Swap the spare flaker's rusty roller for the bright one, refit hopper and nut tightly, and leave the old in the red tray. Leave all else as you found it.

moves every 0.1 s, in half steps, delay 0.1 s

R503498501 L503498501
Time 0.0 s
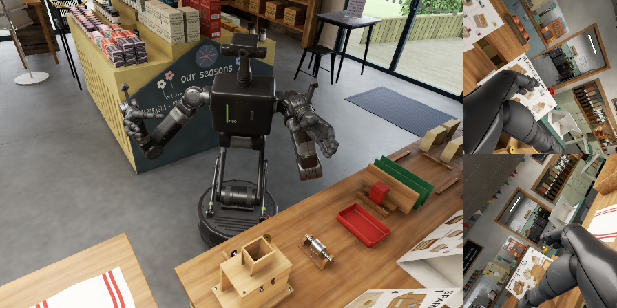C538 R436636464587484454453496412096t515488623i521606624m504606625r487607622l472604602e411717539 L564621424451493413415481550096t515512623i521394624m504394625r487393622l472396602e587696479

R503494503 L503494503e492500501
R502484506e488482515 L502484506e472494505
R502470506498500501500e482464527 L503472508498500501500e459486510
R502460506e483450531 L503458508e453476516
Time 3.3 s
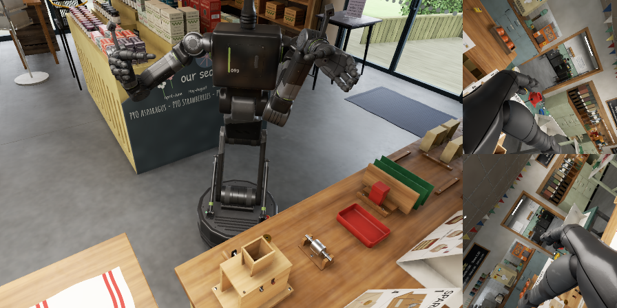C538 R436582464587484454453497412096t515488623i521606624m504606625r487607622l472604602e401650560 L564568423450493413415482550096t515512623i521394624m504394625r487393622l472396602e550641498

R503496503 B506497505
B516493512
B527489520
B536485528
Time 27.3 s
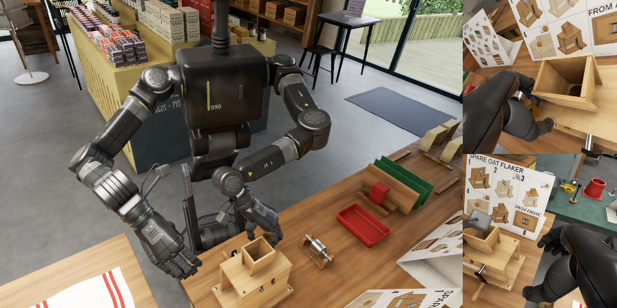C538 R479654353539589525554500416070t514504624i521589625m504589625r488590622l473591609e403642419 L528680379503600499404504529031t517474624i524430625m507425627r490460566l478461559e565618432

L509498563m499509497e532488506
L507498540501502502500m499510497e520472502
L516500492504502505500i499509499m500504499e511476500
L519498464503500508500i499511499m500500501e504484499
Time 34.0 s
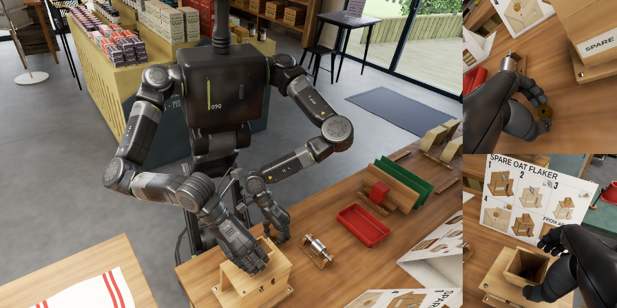C538 R520665361538589524554500416067t515506624i521588625m504588625r488588622l473586610e428649412 L545716409501600500421501561025t515473624i524434625m506433625r490457556l478458551e589629443

R515528512 L510448503494514500500t500510500i500490500m500490500r500501503l501502503
R510520509 L515446501490522501500i500491500r500502506l501502506
R506512504 L519446500488528502500r500500504
L521450499487530505500l500501503
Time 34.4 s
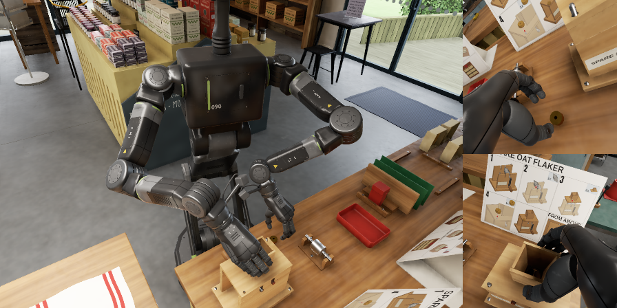C538 R523670363538589524554500416067t515506624i521588625m504588625r488588622l473586610e429652413 L547706409500600494428504570045t514483624i524423625m506423625r490459561l479461555e594621444

R501500504 L519454500489528504500r500500502l500500502e545456527
L513464502491522503500r500500502l500500502e533462520
L507474502494514500500r500500502e522476514
L503486501496508501500r500500502e511488509
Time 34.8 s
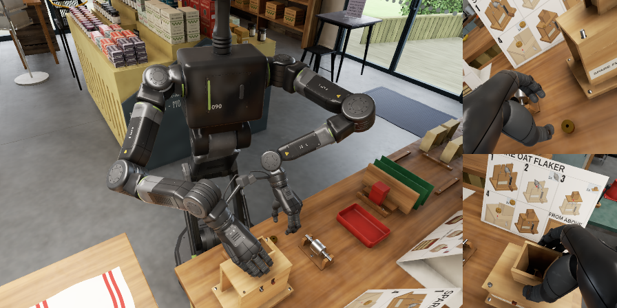C538 R523671363538589524554500416067t515506624i521588625m504588625r488588622l473586610e429652414 L550698408496599487442508581046t515484624i524422625m506423625r490459564l478461558e603613449

Le503496503
Lr500501501
Lr500501501
hold
Rt500506500i500494500m500494500r500495500l499499499 L501496502499502498500l500500501
Rt500511500i500488500m500489500r500489500l499493499 L503494501497506499500
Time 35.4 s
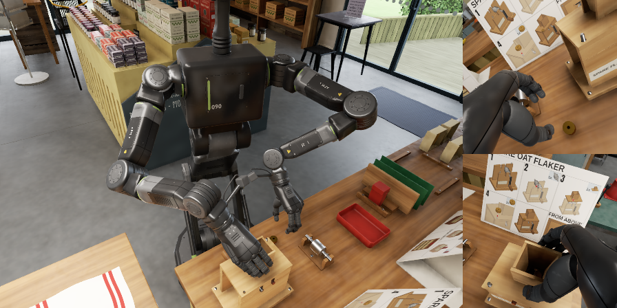C538 R523671363538589524554500416067t515506624i521588625m504588625r488588622l473586610e429652414 L550697408495599486443509582046t515484624i524422625m506423625r490460566l478461559e604612450

Rt500512500i500488500m500488500r500488500l499493499 L504488499493514498500e515498514
Rt500511500i500489500m500489500r500489500 L508482497490522497500e529506528
Rt500503500i500499500m500501500r500499500l500498499 L509476497488528496500e535500534
Rt501512499i500496499m500500499r500499500l500499500 L512474498487530494500e536494536
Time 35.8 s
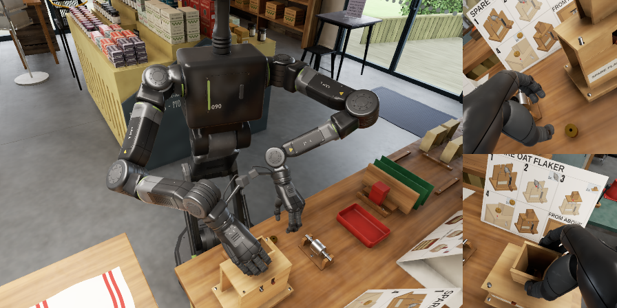C538 R523671363538589524554500416051t515513625i521579626m504578626r488578622l473578609e429652414 L551695407496598483451513586046t515484624i524422625m506423625r490460566l478461560e607611452

Rt502521496i500492498m500498498r500498499e505506502 L509472497485530494500e538498542
Rt502522496i500490498m500496498 L509474497488530496500e543508551
R501494502t501522496i499486499m500492499l500498500 L511474496488530496500e542510555
R501488502i499486498m500492499l500497500 L513472494485530494500e537502551
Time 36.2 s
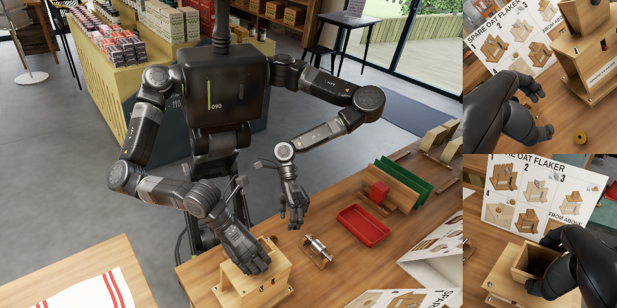C538 R523671363538589524554500416050t515515624i521580625m504580625r487579622l473578609e429653414 L553689406495597475473522594046t515484624i524422625m506423625r490460566l478461560e617612463

R501480502 L511472494485530494500
R498470501 L511474496486532496500
R496460501 L509474497486532496500e532498555
R494450500 L511474494486530496500e529500553
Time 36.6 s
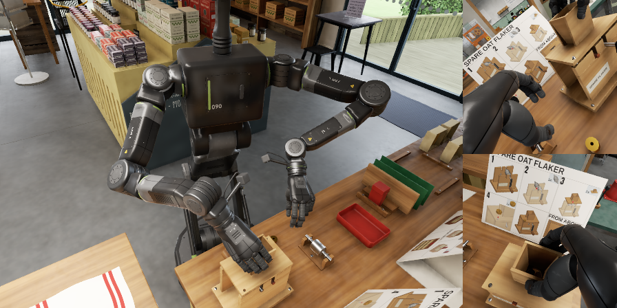C538 R523667363538589524554500416049t515515624i521579625m504579625r487579621l473575609e429651413 L555684404492594468494532595046t515484624i524422625m506423625r490460566l478461560e623610473

R480450496 L511472494485530494500e523498547
R457456492 L513472494485530494500
R427466485 L511474494488530496500
R404476478 L508472493488530496500
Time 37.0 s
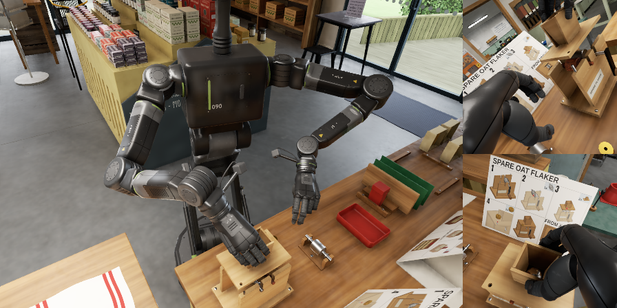C538 R518659362538589524554500416049t515515624i521579625m504579625r487578621l473575609e424647412 L558679402488591461515541590046t515484624i524422625m506423625r490460566l478461560e628609481

R390484475 L507474491486532496500
R388488475e433488521 L507478489487532498500
R390486475e440490523 L503482484488530502500
R394488475 L498486477489530506500
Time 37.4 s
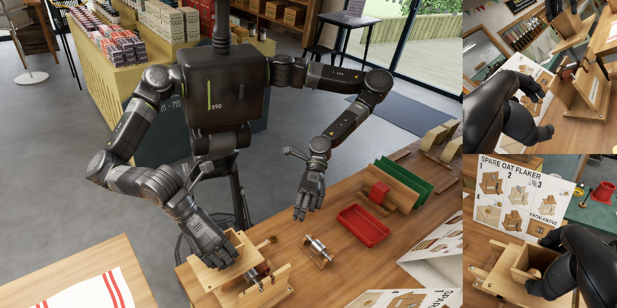C538 R499656358538589524554500416049t515515624i521579625m504579625r487578621l473575609e414645414 L559675400482588457532547582046t515484624i524422625m506423625r490460566l478461560e629609487

R409488481 L496488472488532508500
R434492487 L496490470488532508500
R462494494 L498492471489530506500
R485496499 L498492471489530506500
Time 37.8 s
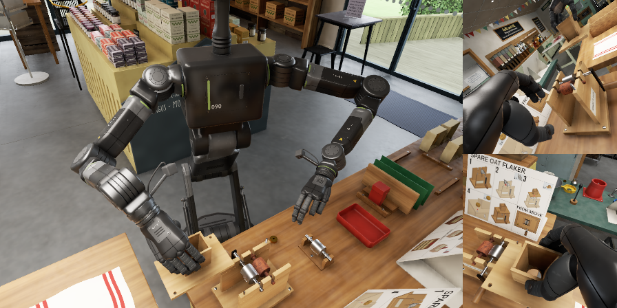C538 R481654354538589524554500416049t515515624i521579625m504579625r487578621l473575609e404642418 L558673395468584456547554569046t515484624i524422625m506423625r490460566l478461560e630617489

L496492470490530508500
L491494469491528510500
L479500465490526508500
L463510462492520507500
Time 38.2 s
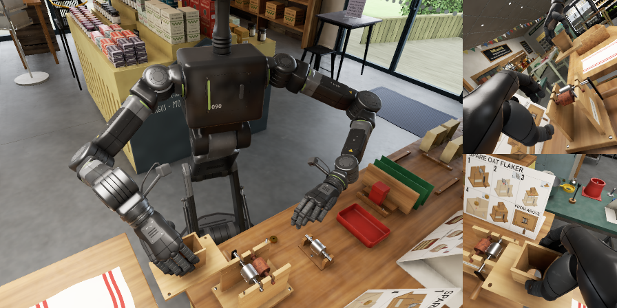C538 R479654353538589524554500416049t515515624i521579625m504579625r487578621l473575609e403642419 L557672388456579458557561555046t515484624i524422625m506423625r490460566l478461560e626631488

L451518458495516504500
L447524457497512503500e452542442
L444526456497512503500
L446526460497510503500
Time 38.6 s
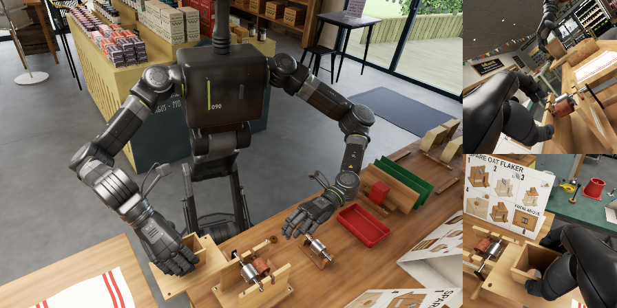C538 R479654353538589524554500416049t515515624i521579625m504579625r487578621l473575609e403642419 L548675380448576461561565545046t515484624i524422625m506423625r490460566l478461560e618640477

Rt500522496 L453520463497510503500
L468514475
L481508488498504501500
L492502496
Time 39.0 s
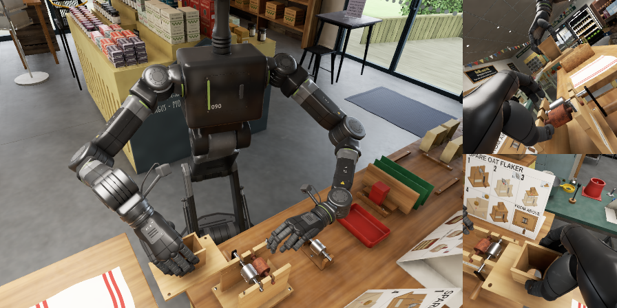C538 R479654353538589524554500416049t515515624i521579625m504579625r487578621l473575609e403642419 L538680372444574464563567540046t515484624i524422625m506423625r490460566l478461560e608645468

hold
R501496502
hold
L499498503
L496504501
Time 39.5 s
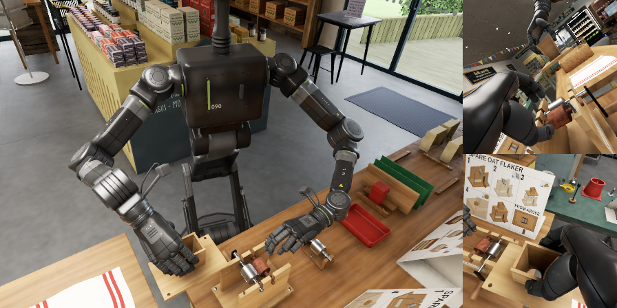C538 R479654353538589524554500416049t515515624i521579625m504579625r487578621l473575609e403642419 L537680372444574464563567539046t515484624i524422625m506423625r490460566l478461560e607646467

L490510497
L485520493501500502500
L477530489
L473534488
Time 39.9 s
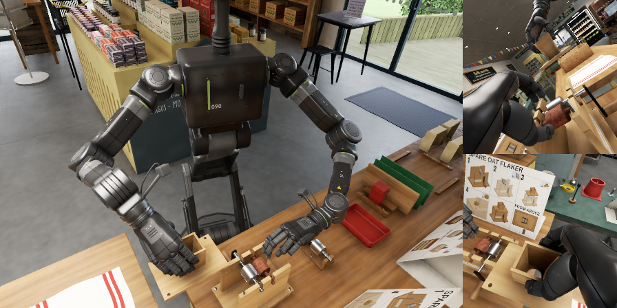C538 R479654353538589524554500416049t515515624i521579625m504579625r487578621l473575609e403642419 L536683371443574464563567539046t515484624i524422625m506423625r490460566l478461560e605647466

L475530488
L479524488
L484520491
L490514495
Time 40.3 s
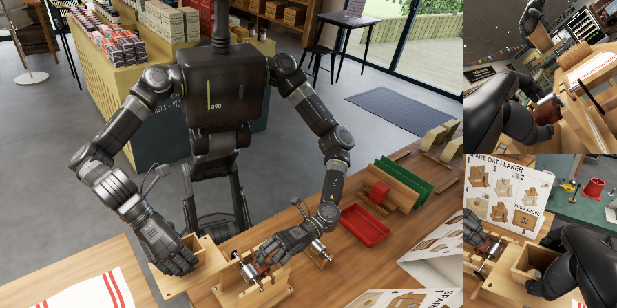C538 R479654353538589524554500416049t515515624i521579625m504579625r487578621l473575609e403642419 L530689368443574464563567540046t515484624i524422625m506423625r490460566l478461560e599651463

L495508498
hold
hold
hold
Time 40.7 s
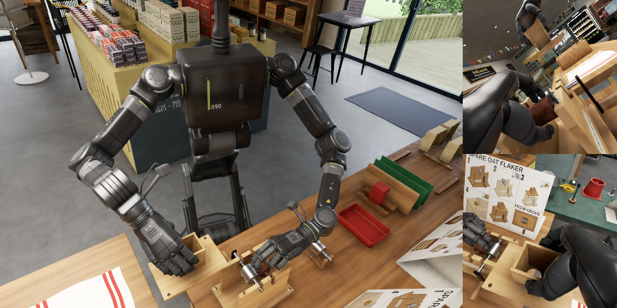C538 R479654353538589524554500416049t515515624i521579625m504579625r487578621l473575609e403642419 L529692367443574464563567540046t515484624i524422625m506423625r490460566l478461560e596652461

Lt500494500i500505500m500505500
Lt500489500i500510500m500511500
Lt500489500i500511500m500511500
Lt501497500i499500500m500501500l501500499
Lt502487497i499503499m500503498r500500498l501500498
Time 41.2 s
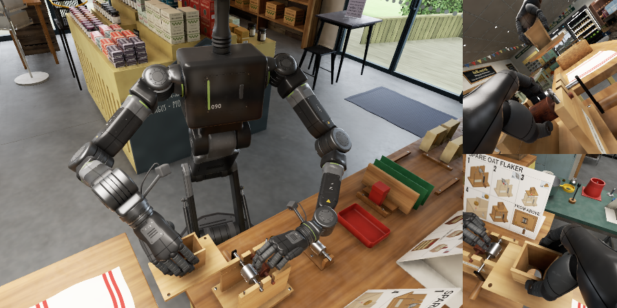C538 R479654353538589524554500416049t515515624i521579625m504579625r487578621l473575609e403642419 L529691367443574464563567540035t515479625i524429626m506429626r490460566l478461560e596652461

Lt502476493i499508498m499508496r500500497l501500497
Lt502473491i499512497m499511495
Lt502472491i499515496m499515495r500500497l501500497
L499494503r500500497
L499488503l501500498
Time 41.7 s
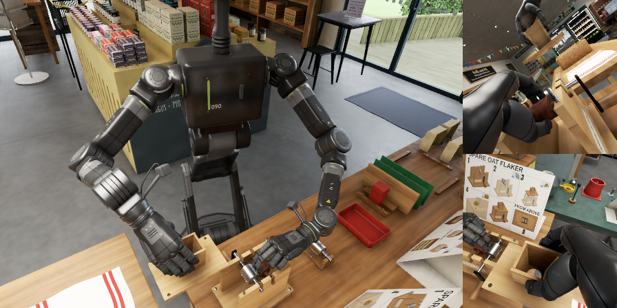C538 R479654353538589524554500416049t515515624i521579625m504579625r487578621l473575609e403642419 L529692367443574464563567540032t515476624i523429625m506428625r490460563l479461557e596652461

L501480502r500500497l500500498
L501468502
L501458504i498513497r500499497l500500498
L505452507
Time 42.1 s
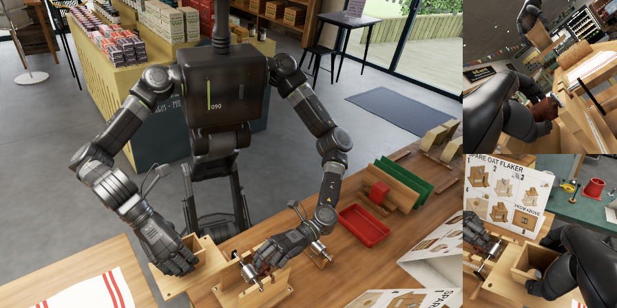C538 R479654353538589524554500416049t515515624i521579625m504579625r487578621l473575609e403642419 L529689366443574464563567540032t515477624i524430625m506430625r490460560l479461554e597651461

L509444507
L512442511i499513497m500513496r500499498l500499499
L514444510
Rt499522496 L511458509
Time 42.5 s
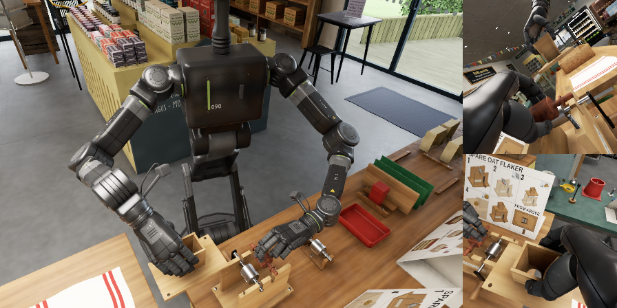C538 R479654353538589524554500416049t515515624i521579625m504579625r487578621l473575609e403642419 L530680367443574464563567540032t515477624i523430625m506430625r490459558l479461553e603646462

L506472506
L504486505r499499499l500499499
hold
hold
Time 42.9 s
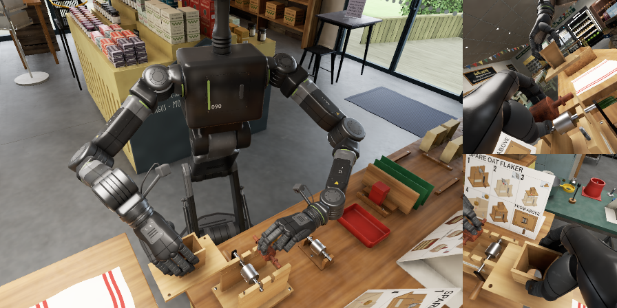C538 R479654353538589524554500416049t513514624i521579625m504579625r487579621l473575609e403642419 L531674368443574464563567540032t515477624i523430625m506430625r490458556l478460552e606642462

hold
L510496509
L523494517501498497500
L543492532503494497500
L560488545504492494500
